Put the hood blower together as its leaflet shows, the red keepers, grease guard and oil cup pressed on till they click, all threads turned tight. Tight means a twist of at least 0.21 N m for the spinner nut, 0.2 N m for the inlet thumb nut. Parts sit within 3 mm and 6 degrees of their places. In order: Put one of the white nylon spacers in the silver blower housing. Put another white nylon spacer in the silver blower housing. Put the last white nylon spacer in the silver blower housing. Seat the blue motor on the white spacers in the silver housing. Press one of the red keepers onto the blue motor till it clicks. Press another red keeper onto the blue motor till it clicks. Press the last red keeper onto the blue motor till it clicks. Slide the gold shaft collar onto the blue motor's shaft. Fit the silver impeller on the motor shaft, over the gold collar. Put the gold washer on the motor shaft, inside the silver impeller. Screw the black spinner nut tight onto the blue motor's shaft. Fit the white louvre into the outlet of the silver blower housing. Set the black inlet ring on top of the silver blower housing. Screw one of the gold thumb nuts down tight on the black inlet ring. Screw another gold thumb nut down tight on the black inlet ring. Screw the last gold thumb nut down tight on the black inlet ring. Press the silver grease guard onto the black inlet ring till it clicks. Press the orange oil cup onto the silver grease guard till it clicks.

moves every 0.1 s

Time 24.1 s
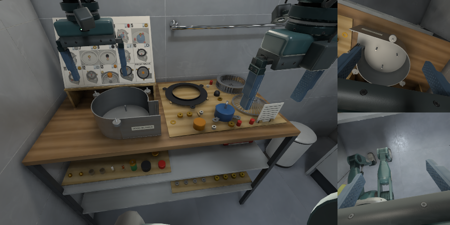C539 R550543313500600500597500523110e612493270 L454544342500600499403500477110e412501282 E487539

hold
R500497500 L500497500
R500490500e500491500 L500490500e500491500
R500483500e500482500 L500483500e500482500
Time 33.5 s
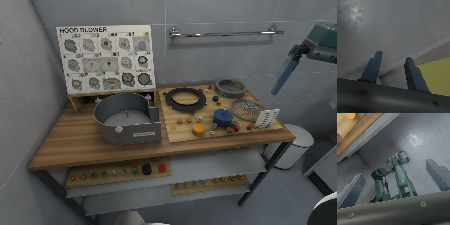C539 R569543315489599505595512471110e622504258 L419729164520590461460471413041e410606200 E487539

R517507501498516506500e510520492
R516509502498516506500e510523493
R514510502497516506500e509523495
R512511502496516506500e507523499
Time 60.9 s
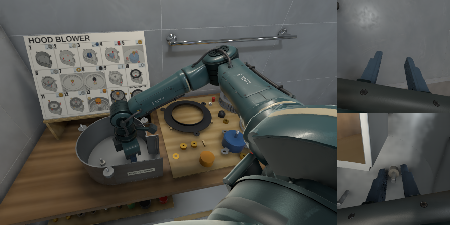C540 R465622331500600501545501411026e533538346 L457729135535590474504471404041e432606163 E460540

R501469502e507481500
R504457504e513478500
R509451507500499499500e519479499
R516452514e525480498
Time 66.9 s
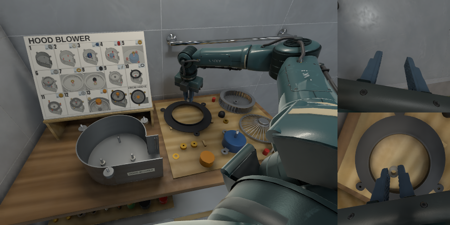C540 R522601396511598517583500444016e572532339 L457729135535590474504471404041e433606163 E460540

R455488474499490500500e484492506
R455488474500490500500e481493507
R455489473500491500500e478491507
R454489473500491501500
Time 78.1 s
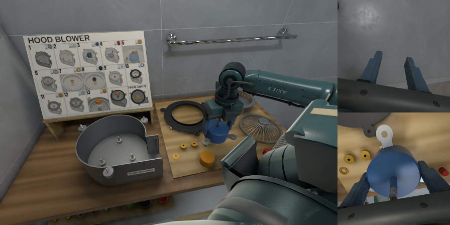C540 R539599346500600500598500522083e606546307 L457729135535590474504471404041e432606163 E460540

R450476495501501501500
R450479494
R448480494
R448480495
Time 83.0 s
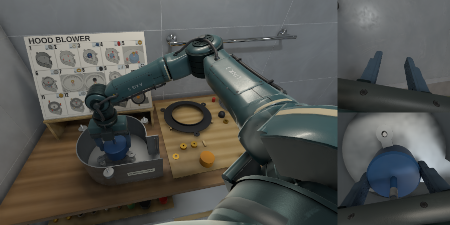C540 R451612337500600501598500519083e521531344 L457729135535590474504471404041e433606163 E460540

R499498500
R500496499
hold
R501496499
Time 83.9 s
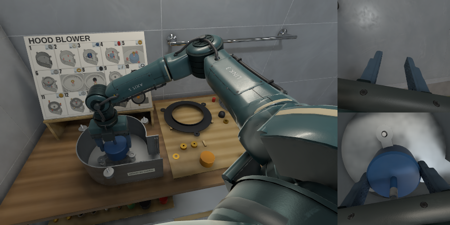C540 R451612336500600501598500519083e521531344 L457729135535590474504471404041e433606163 E460540

R499496501
hold
R500497500
hold
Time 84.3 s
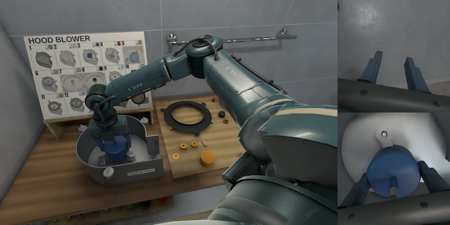C540 R451612337500600501598499519083e521531344 L457729135535590474504471404041e433606163 E460540

hold
R500496500
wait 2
R500498500
R500501500
R500502500
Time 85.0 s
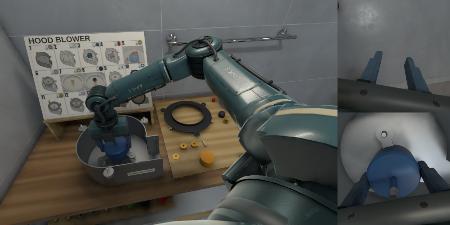C540 R451613336500600501598499519083e521532344 L457729135535590474504471404041e433606163 E460540

R500502500
R500502500
R500502500
R500502500
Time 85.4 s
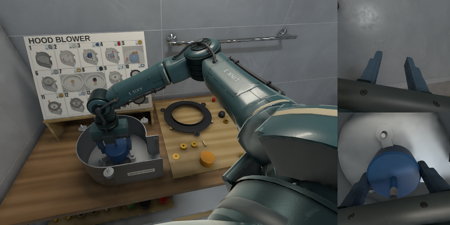C540 R451616336500600501598499519083e520533344 L457729135535590474504471404041e433606163 E460540

R500502500
hold
hold
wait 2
R500500500500500500513
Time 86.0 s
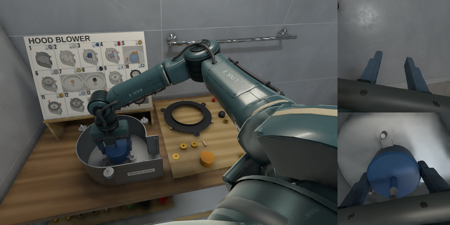C540 R451617337500600501598499519083e520534344 L457729135535590474504471404041e433606163 E460540

R500499500
hold
hold
hold
hold
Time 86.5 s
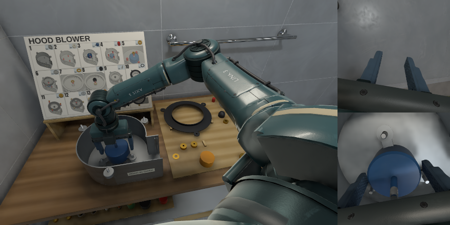C540 R451616337500600501598500519096e520534344 L457729135535590474504471404041e433606164 E460540

hold
R501486499500501500500
R504470499
R510458500500502500500
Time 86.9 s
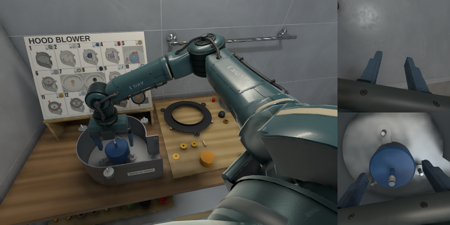C540 R452608336500600501598500517096e522531344 L457729135535590474504471404041e433606164 E460540

R519455500500504500491
R532462499500507500500e535477501
R542472499500510500484
R549482500500512499500
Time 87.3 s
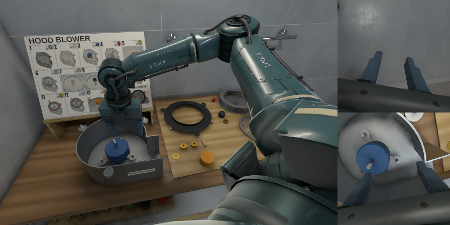C540 R467593336500600502600500505079e537521345 L457729135535590474504471404041e433606164 E460540

R553491499499513499490
R554498499499513499500
R555501499500513500489
R555504499500513500500
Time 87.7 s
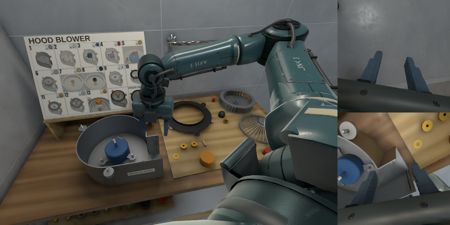C540 R490592335499600501599501486059e561523342 L457729135535590474504471404041e433606163 E460540

R555505499500513499490
R554506500500513499500
R554506500500512499490
R554507499499512499500
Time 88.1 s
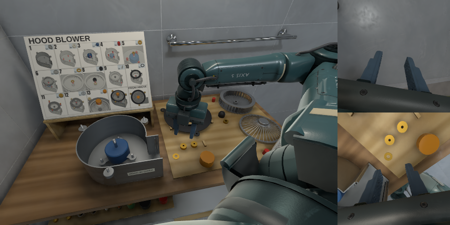C540 R514594335500600501595500467040e586532331 L457729135535590474504471404041e433606163 E460540

R554507499499513499490
R554507499500513499500
R555508499500513499500e537533445
R555508499500512499500e531532442
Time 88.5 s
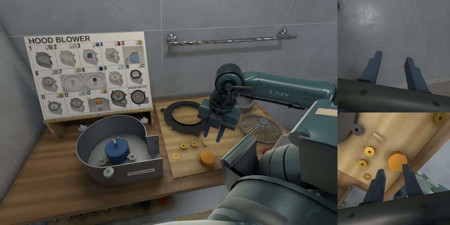C540 R535597334500600500587500452031e605546309 L457729135535590474504471404041e433606164 E460540

R554509499500512500500e523527441
R554509499500513499500e517521443
R554510499500513499497e512508448
R553511500500512499500e510498452
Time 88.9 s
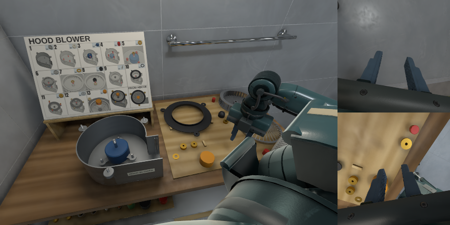C540 R560602334499600500575501434028e613555284 L457729135535590474504471404041e433606164 E460540

R552512500500512499500e506499457
R543513499500510499500e502502468
R531514499500507500500
R516509500
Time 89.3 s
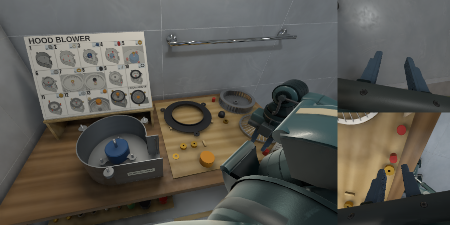C540 R577607333499600500566500425028e615555269 L457729135535590474503471404041e433606163 E460540

R505503500500501499500
hold
hold
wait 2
R499500501
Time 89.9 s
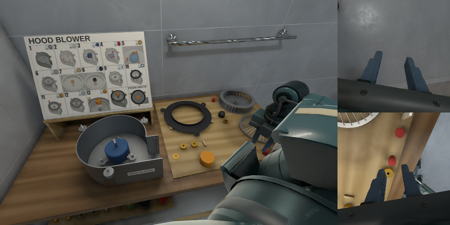C540 R577607333500600500566500425028e615555269 L457729135535590474504471404041e433606164 E460540

hold
hold
hold
R499509501
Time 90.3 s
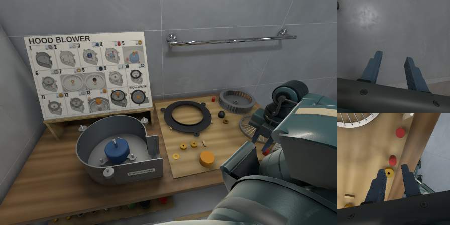C540 R577608334500600500566500425028e615555269 L457729135535590474504471404041e433606164 E460540

R498519501
R499525501e499505501
R499525501e498507502
R499522501e500503500
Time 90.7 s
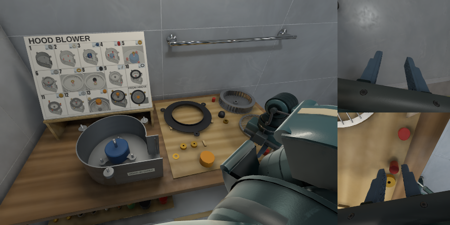C540 R576618334500600500566500425028e615556270 L457729135535590474504471404041e433606163 E460540

R500517501e501496503
R500510500e501495503
Re501497500
hold
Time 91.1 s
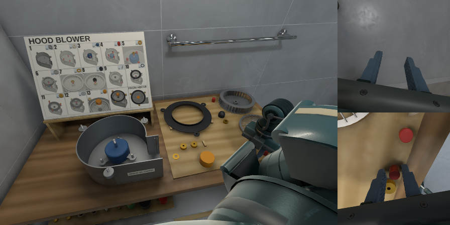C540 R576622334500600500566500425028e615555271 L457729135535590474504471404041e433606164 E460540

hold
R500500500500500500480
hold
hold
hold
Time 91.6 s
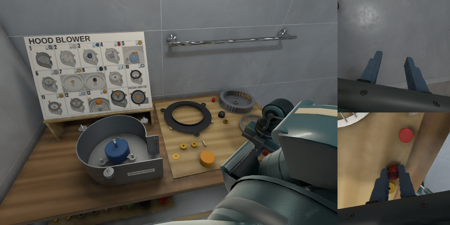C540 R576622334500600500566500425017e615555271 L457729135535590474504471404041e433606164 E460540

hold
hold
R495488500500501500500
R487476500500502500500
R473472499500505500500e499500515
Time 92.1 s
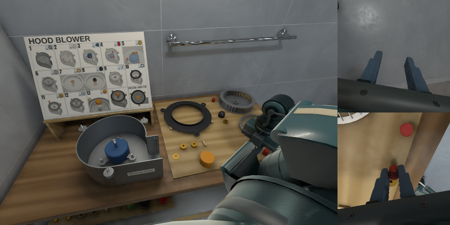C540 R574617334500600500565500424017e615554272 L457729135535590474504471404041e433606164 E460540

R461475498500508500500e498501525
R453479499500510500500e496500536
R451482499499510501500e493497543
R450484499500510501500e489493548
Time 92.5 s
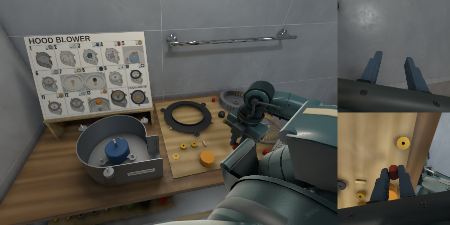C540 R557608334501600501555500417017e613553287 L457729135535590474503471404041e433606164 E460540

R449486499500510501500e484488553
R449487499500511501500e480481555
R448488499500511501500e473475557
R448488498500511501500
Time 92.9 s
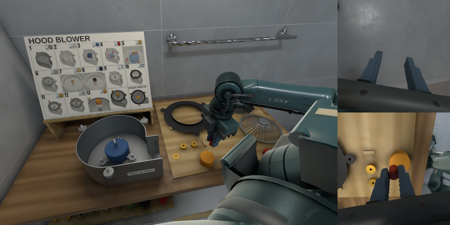C540 R535602333500600501541500409017e604545311 L457729135535590474504471404041e433606163 E460540

R448488499500511501500
R448489499499510501500
R448490499499510501500
R447490498500511501500e448468534
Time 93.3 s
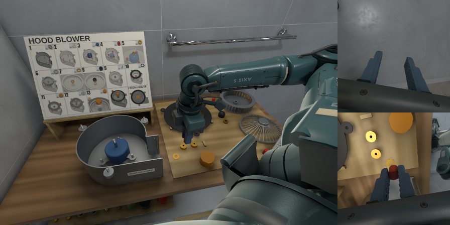C540 R510596332501600500525500403017e584531332 L457729135535590474504471404041e433606163 E460540

R447490498500511501500
R447491499500511501500
R447494499499511501500
R448499499500511501500
